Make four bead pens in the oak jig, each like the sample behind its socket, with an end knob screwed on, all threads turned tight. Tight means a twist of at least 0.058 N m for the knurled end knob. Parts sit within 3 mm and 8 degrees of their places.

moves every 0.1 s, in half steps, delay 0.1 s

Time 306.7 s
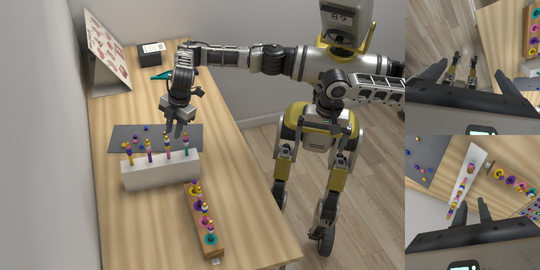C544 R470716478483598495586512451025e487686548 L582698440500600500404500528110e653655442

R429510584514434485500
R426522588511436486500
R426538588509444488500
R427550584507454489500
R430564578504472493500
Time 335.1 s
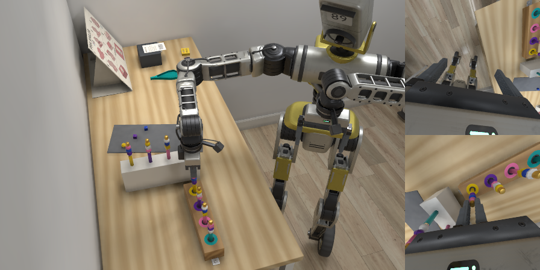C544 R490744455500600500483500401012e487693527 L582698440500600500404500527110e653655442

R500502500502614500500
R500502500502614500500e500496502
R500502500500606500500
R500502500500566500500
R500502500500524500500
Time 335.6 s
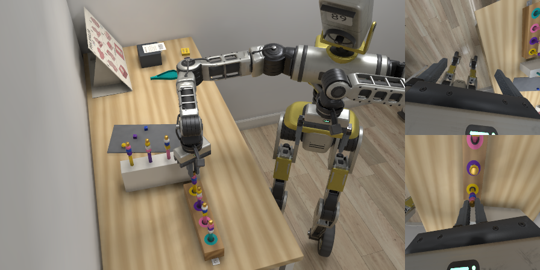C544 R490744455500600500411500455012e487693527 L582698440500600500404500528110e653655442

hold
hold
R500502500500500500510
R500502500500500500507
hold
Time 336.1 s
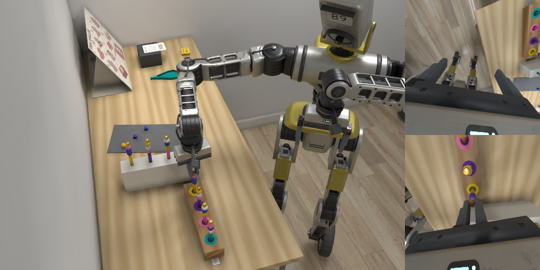C544 R490745455500600500406500466022e487693527 L582698440500600500404500528110e653655442

hold
R500498500500492500500
R500498500500452500500
R500500500500410500500
R500500500500390500500
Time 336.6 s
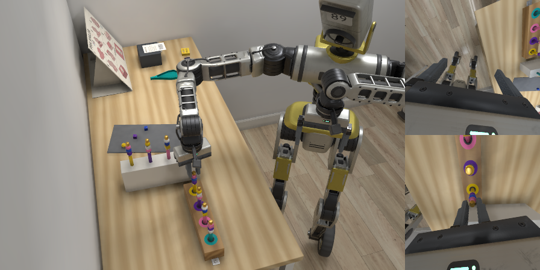C544 R490745455500600500412500452019e487693527 L582698440500600500404500528110e653655442

R500500500500388500500
R500500500500388500500e500496502
R500500500500386500500
R498500500500386498500
R500500500500388498500
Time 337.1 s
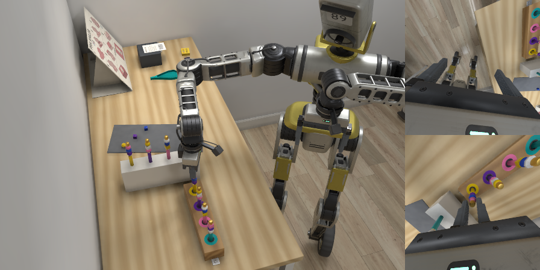C544 R490745455499600500497500400019e487693527 L582698440500600500404500528110e653655442

R500500500500388500500
R500500500498386500500e499496504
R500500500500386500500
R500500500500388500500
R500500500500388500500
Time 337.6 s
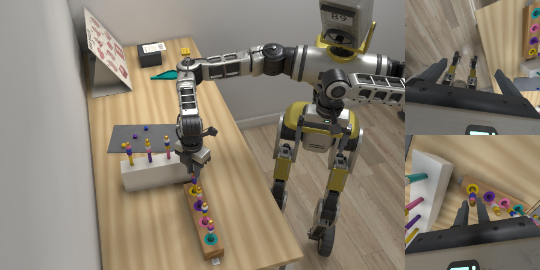C544 R490745455500600500591500458019e487693527 L582698440500600500404500528110e653655442

R500500500500386500500e499494504
R500500500500386500500
R500500500500388500500
R500500500500388500500
R500500500500386500500
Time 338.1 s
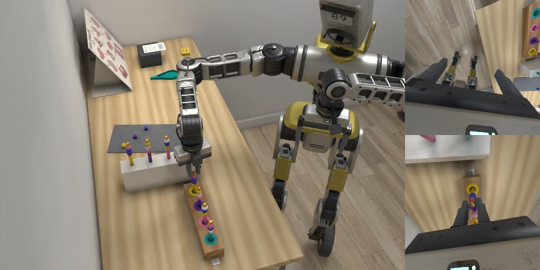C544 R490745455500600500587500549019e487692527 L582698440500600500404500528110e653655442

R500500500500386500500
R500500500500388500500
R500500500500388500500e500496502
R500500500500386500500
R500500500500386500500
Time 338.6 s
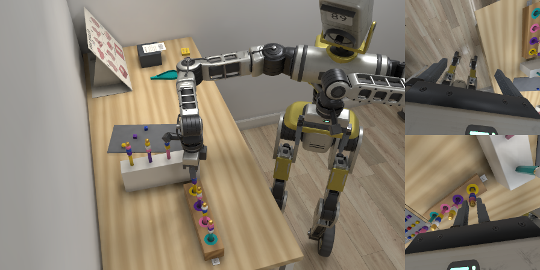C544 R490745455500600500489500599019e487692527 L582698440500600500404500528110e653655442

R500500500500388500500
R500500500500388498500e500496502
R500500500500394498500
R500500500498434500500
R500502500500476500500
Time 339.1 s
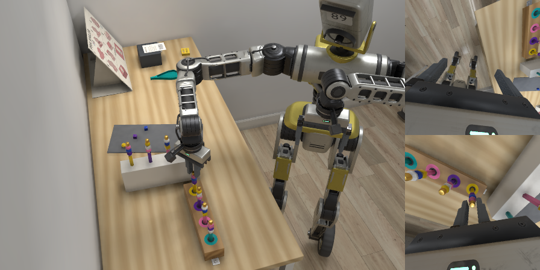C544 R490745455500600500411500545019e487692527 L582698440500600500404500528110e653655442

R500500500500496500500
hold
R500500500500500500489
hold
R500500500
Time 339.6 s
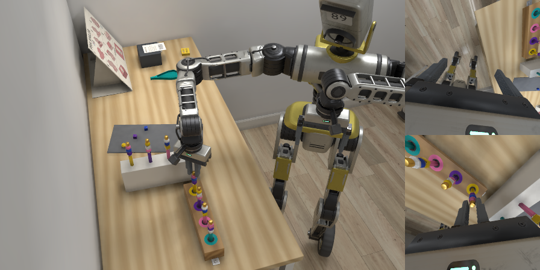C544 R490745455500600500409500541012e487692527 L582698440500600500404500528110e653655442

hold
R500500500500508500500
R500500500500548500500
R500500500500590500500
R500500500500608500500
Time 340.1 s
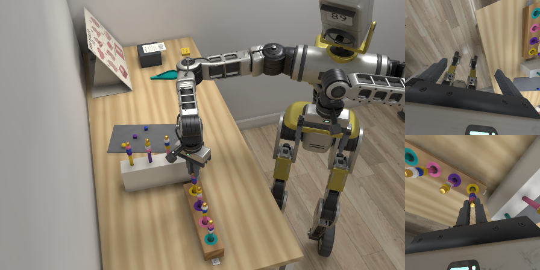C544 R490745455500600500428500570012e487692527 L582698440500600500404500528110e653655442

R500500500500612500500e500498502
R500500500500614500500
R500500500502614500500
R500500500502614500500
R500500500500612500500e500498502
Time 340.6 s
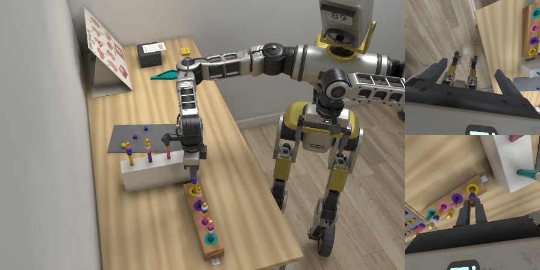C544 R490745455500600500525500597012e487693527 L582698440500600500404500528110e653655442

R500500500500612500500
R500500500500614500500
R500500500502614500500
R500500500502612500500e500498500
R500500500500612500500
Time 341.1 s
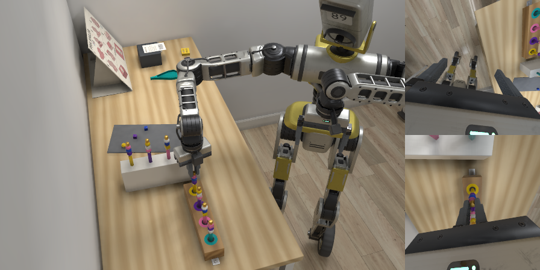C544 R490745455500600500597500526012e487693527 L582698440500600500404500528110e653655442

R500500500500614500500
R500500500500614500500
R500500500500614500500
R500500500500612500500e500498502
R500500500500612500500
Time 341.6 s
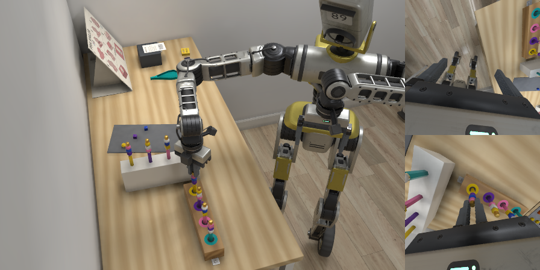C544 R490745455500600500577500436012e487693527 L582698440500600500404500528110e653655442

R500500500500614500500
R500500500500614500500
R500500500500614500500e500498502
R500500500500614500500
R500500500500612500500
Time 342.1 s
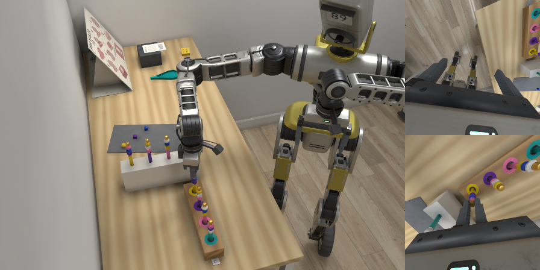C544 R490745455500600500471500404012e487693527 L582698440500600500404500528110e653655442

R500500500500612500500
R500500500500614500500e500498502
R500500500500606500500
R500500500500566500500
R500500500500524500500
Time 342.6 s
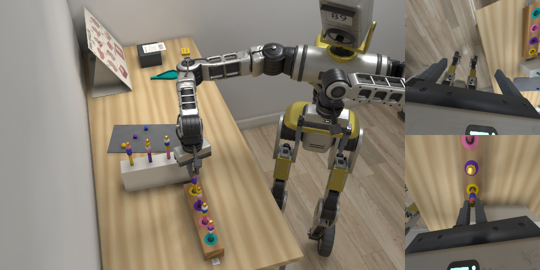C544 R490745455500600500408500461012e487693527 L582698440500600500404500528110e653655442

hold
hold
R500500500500500500510
R500500500500500500507
hold
hold
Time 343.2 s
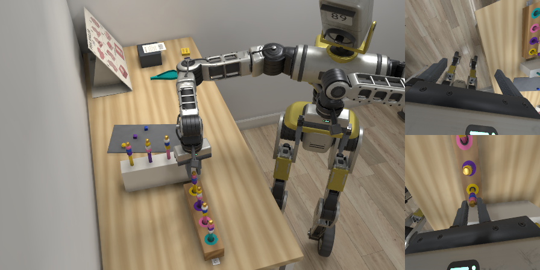C544 R490745455500600500406500466019e487693527 L582698440500600500404500528110e653655442

R500500500500492500500
R500500500500452500500
R500500500500410500500
R500500500500392500500
R500500500500388500500e500496502
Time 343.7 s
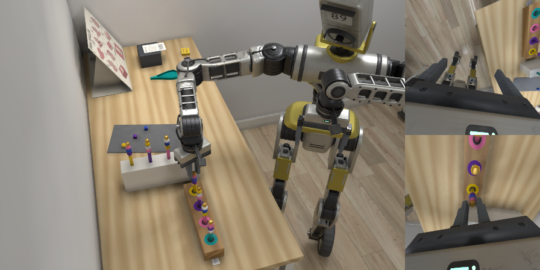C544 R490745455500600500423500436019e487693527 L582698440500600500404500528110e653655442

R500500500500386500500
R500498500500386500500
R500500500500388500500
R500500500500388500500
R500500500500386500500e500496502
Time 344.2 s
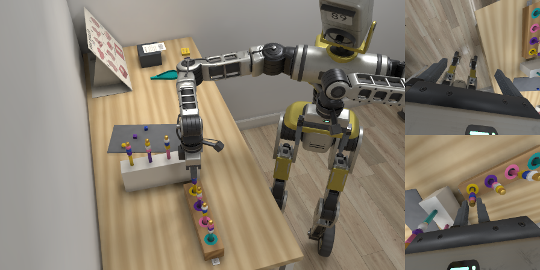C544 R490745455500600500528500404019e487693527 L582698440500600500404500528110e653655442

R500500500500386500500
R500500500500388500500
R498500500500388500500
R498500500500386500500e500496502
R500500500500386500500
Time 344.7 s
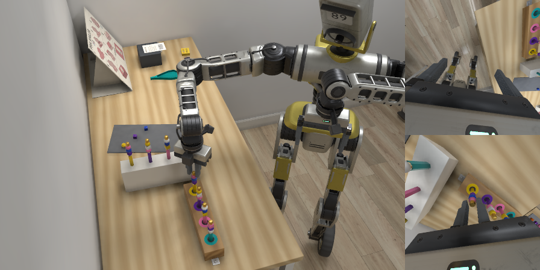C544 R490745455500600500597500477019e487693527 L582698440500600500404500528110e653655442

R500500500500388500500
R500500500500388500500
R500500500500386500500
R500500500500386500500e499494498
R500500500500388500500
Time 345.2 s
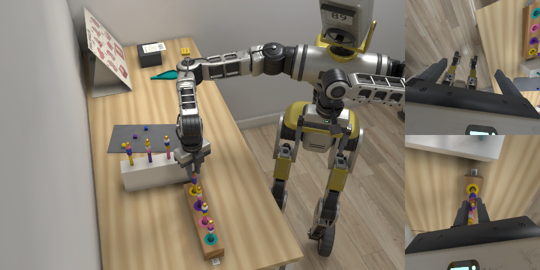C544 R490745455500600500575500566019e487693527 L582698440500600500404500528110e653654442

R500498500500388500500
R500500500500386500500
R500502500500386500500
R500500500500388500500
R500500500498388500500e500494502
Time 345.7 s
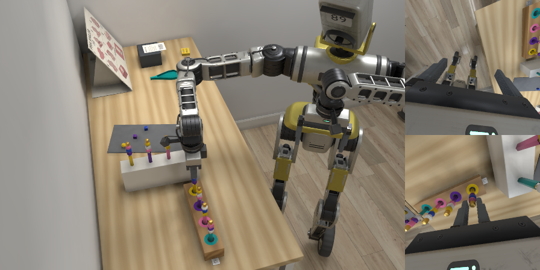C544 R490745455500600500469500595019e487693527 L582698440500600500404500528110e653655442

R500500500498386500500
R500500500500394500500
R500500500500434500500
R500500500500476500500
hold
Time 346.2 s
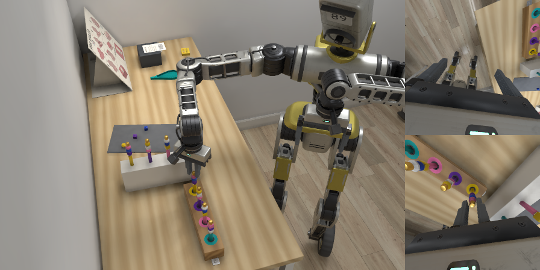C544 R490745455500600500409500542019e487692527 L582698440500600500404500528110e653655442

hold
R500500500500502500489
hold
hold
hold
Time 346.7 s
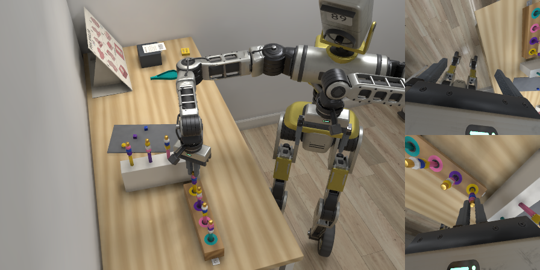C544 R490745455500600500409500542012e487692527 L582698440500600500404500527110e653655442

R500500500500508500500
R500500500500546500500
R500500500500588500500
R500500500500608500500
R500500498500612500500e500496502
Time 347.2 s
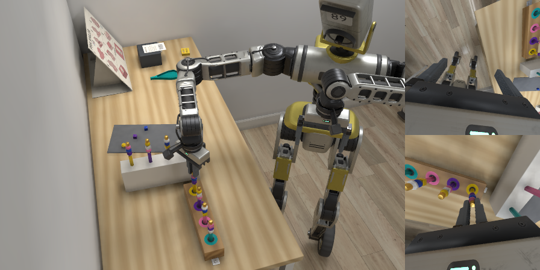C544 R490745455500600500436500577012e487692528 L582698440500600500404500528110e653655442

R500500498500614500500
R500500500500614500500
R500500500500612500500
R500500500500612500500
R500500500500614500500
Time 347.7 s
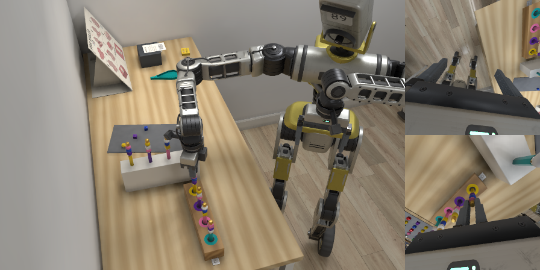C544 R490745455500600500545500589012e487693527 L582698440500600500404500528110e653655442

R500500500500614500500e500496502
R500500500500612500500
R500500500500612500500
R500500500500614500500
R500500500500614500500
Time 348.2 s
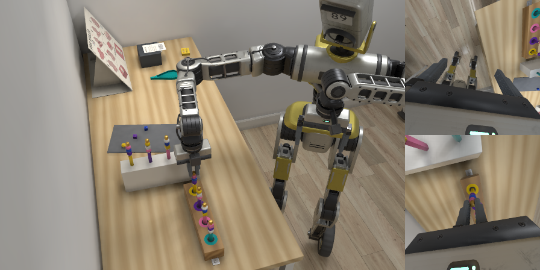C544 R490745455500600500599500515012e487692528 L582698440500600500404500528110e653655442

R500500500502614500500e500498500
R498500500502614500500
R498500500500612500500
R500500500500612500500
R500500500500614500500
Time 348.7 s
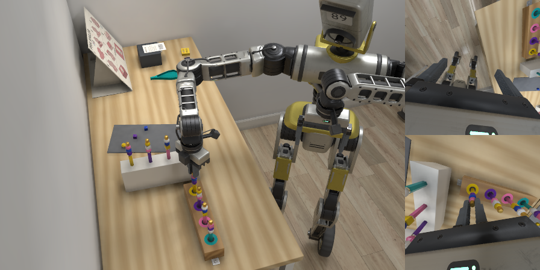C544 R490745455500600500562500421012e487693527 L582698440500600500404500528110e653655442

R500500500500614500500e500498502
R500500500502612500500
R500500500502612500500
R500500500500614500500
R500500500500614502500e499498504
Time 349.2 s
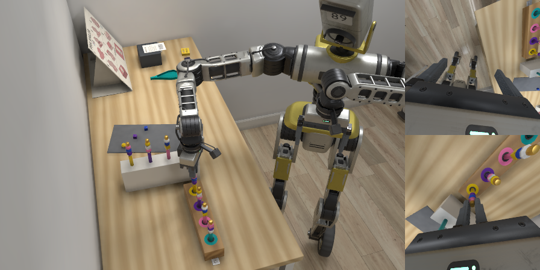C544 R490745455500600500462501408012e487693527 L582698440500600500404500528110e653655442

R500500500500612500500
R500498500500604500500
R500498500500566500500
R500500500500524500500
hold
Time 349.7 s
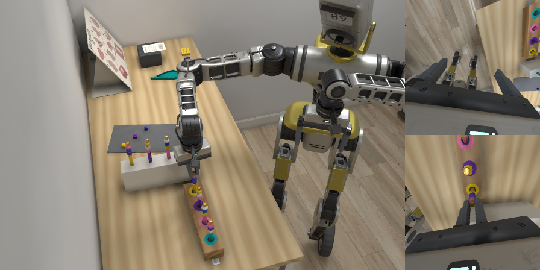C544 R490745455500600500406500465012e487693527 L582698440500600500404500528110e653655442

R500500500
R500500500500500500510
R500500500500500500507
R500500500500492500500
R500500500500454500500
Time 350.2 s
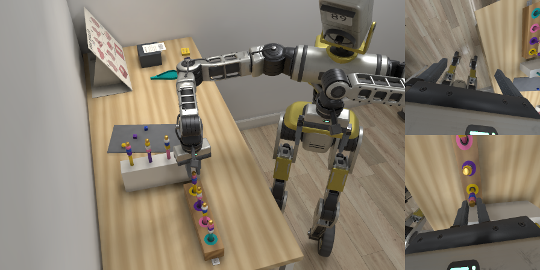C544 R490745455500600500407500463019e487693527 L582698440500600500404500528110e653655442

R500500500500412500500
R500500500500392500500e500496502
R500500500500386500500
R500500500500386500500
R500500500500388500500
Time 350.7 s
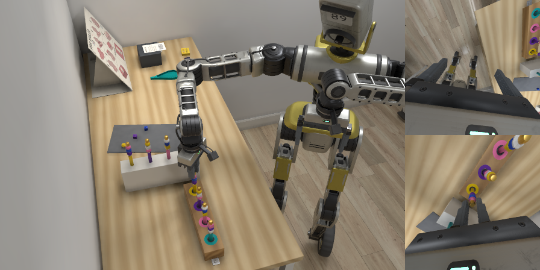C544 R490745455500600500476500403019e487693527 L582698440500600500404500528110e653655442

R500500500500388500500e500496502
R500500500500386500500
R500500500500386500500
R500502500500388500500
R500500500500388500500
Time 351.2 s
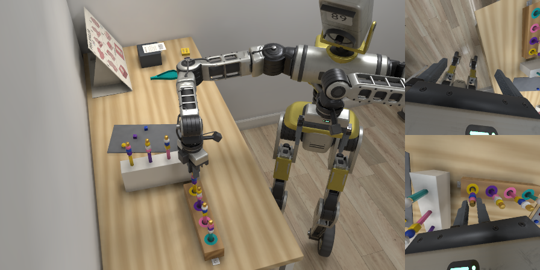C544 R490745455500600500565500424019e487693527 L582698440500600500404500528110e653655442

R500498500500386500500e500494502
R500500500500386500500
R500500500500388500500
R500502500500388500500
R500500500500386500500
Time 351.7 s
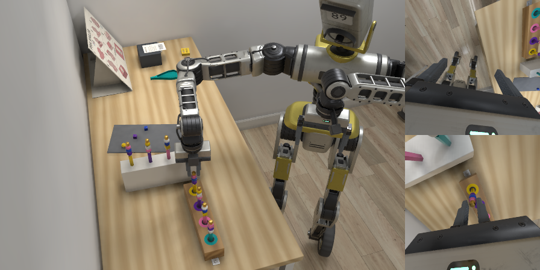C544 R490745455500600500596500529019e487693527 L582698440500600500404500528110e653655442

R500498500500386500500
R500500500500388500500e500496502
R500500500500388500500
R500500500500386500500
R500500500500386500500
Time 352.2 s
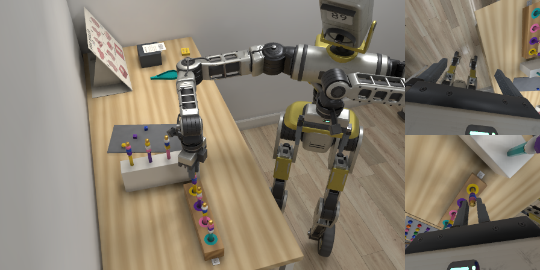C544 R490745455500600500521500598019e487692527 L582698440500600500404500528110e653654442

R500500500500388500500
R500500500500388500500e499494498
R500500500500386500500
R498498500500386500500
R500500500500394500500
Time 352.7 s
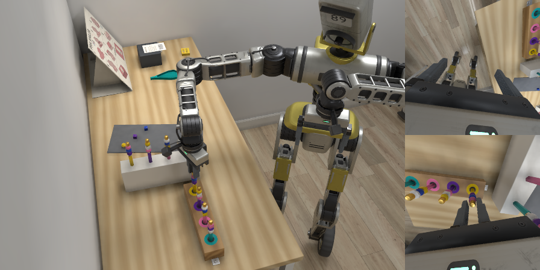C544 R490744455500600500425500566019e487692527 L582698440500600500404500527110e653655442

R500502500500434498500
hold
R500500500500496500500
hold
hold
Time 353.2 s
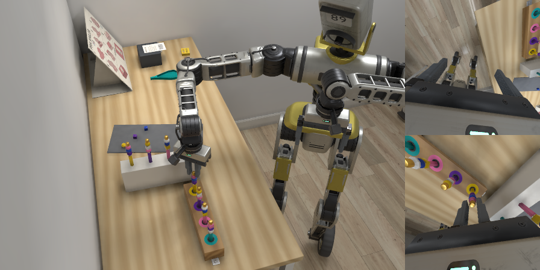C544 R490745455500600500409500541019e487692527 L582698440500600500404500528110e653655442

R500500500500502500489
hold
hold
hold
R500500500500508500500
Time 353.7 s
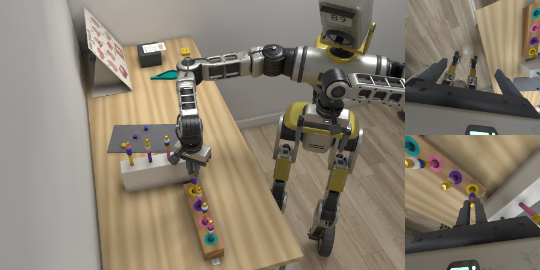C544 R490745455500600500409500542012e487692527 L582698440500600500404500528110e653655442

R500500500500546500500
R500500500500588500500e500494502
R500500500500608500500
R500500500500612500500
R500500500500614500500
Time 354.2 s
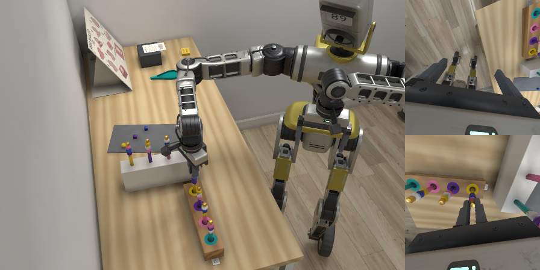C544 R490745455500600500453500589012e487692527 L582698440500600500404500528110e653655442

R500500500500614500500
R500500500500614500500
R500500500502612500500
R500500500502612500500e500496500
R500500500500614502500
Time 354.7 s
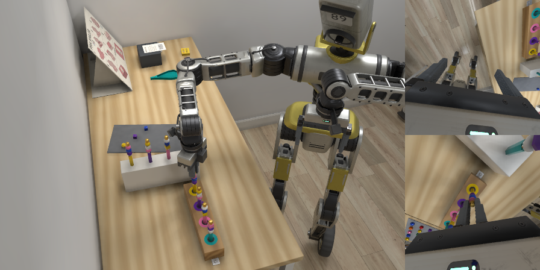C544 R490745455500600500563500578012e487692527 L582698440500600500404500528110e653655442

R500500500500614502500
R500500500500614500500
R498500500500614500500
R498500500500612500500e500498500
R500500500500612500500
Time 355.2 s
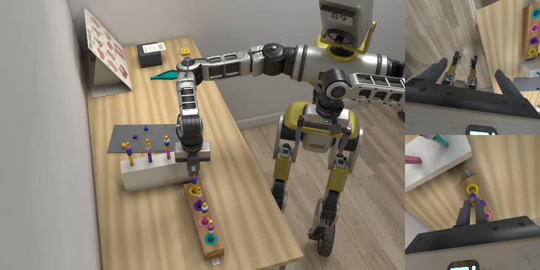C544 R490745455500600500599500483012e487693527 L582698440500600500404500528110e653655442

R500500500500614500500
R500500500502614500500
R500500500502612500500
R500500500500612500500e500498502
R500500500500614500500
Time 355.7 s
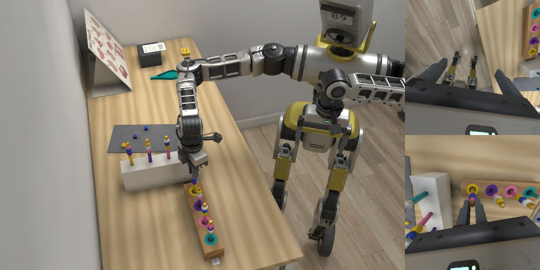C544 R490745455500600500544500410012e487693527 L582698440500600500404500528110e653655442

R500500500500614500500
R500500500500612500500
R500500500500612500500e500498502
R500500500500614500500
R500498500502614500500
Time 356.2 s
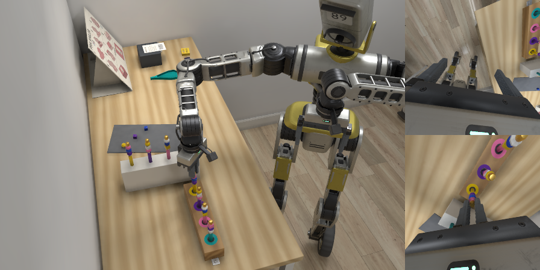C544 R490745455500600500434500424012e487693527 L582698440500600500404500527110e653655442

R500498500502606500500
R500500500500566500500
R500500500500524500500
hold
hold
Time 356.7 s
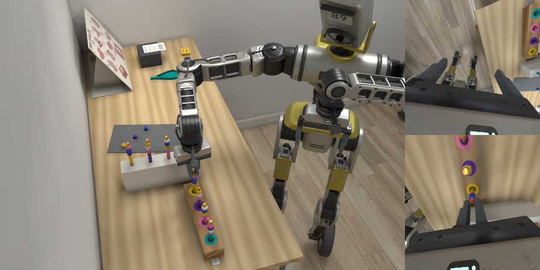C544 R490745455500600500406500466012e487694527 L582698440500600500404500528110e653655442

R500500500500500500510
R500500500500500500507
R500500500500492500500
R500500500500452500500e499494504
R500500500500410500500
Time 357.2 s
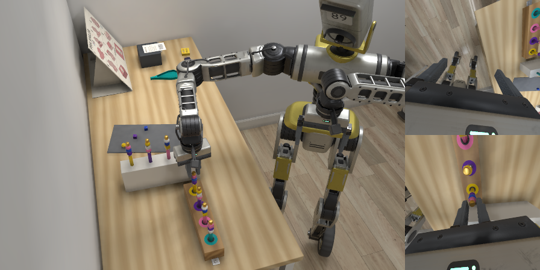C544 R490745455500600500412500453019e487693527 L582698440500600500404500528110e653655442

R500500500498392500500
R500500500500388500500
R500500502500386500500
R500500500500386500500e500496502
R500500500500388500500
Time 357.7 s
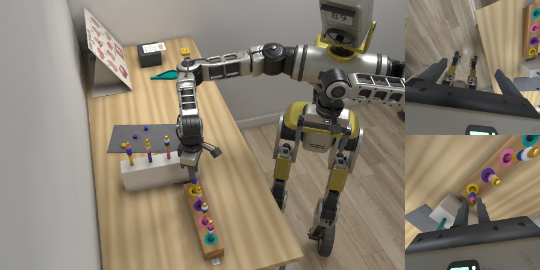C544 R490745455500600500496500400019e487693527 L582698440500600500404500528110e653655442

R500500500500388500500
R500500500500386500500
R500500500500386500500
R500500500500388500500e500496502
R500500500500388500500
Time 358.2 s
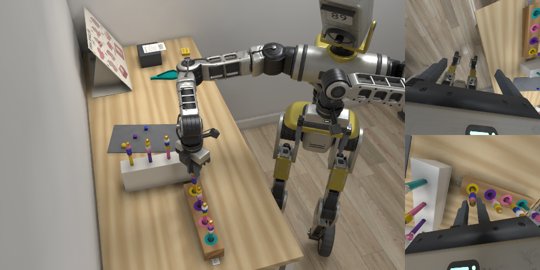C544 R490745455500600500585500447019e487693527 L582698440500600500404500528110e653654442

R500500500500386500500
R500500500500386500500
R500500500500388500500
R500500500500388500500e499494498
R500500500500386500500
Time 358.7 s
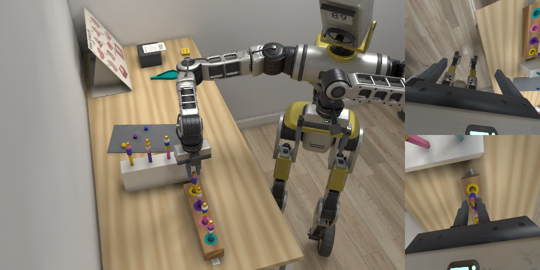C544 R490745455500600500592500539019e487693527 L582698440500600500404500527110e653654442

R500498500500386500500
R500500500500388500500
R500500500500388500500
R500500500500386500500
R500500500500386500500e500496500
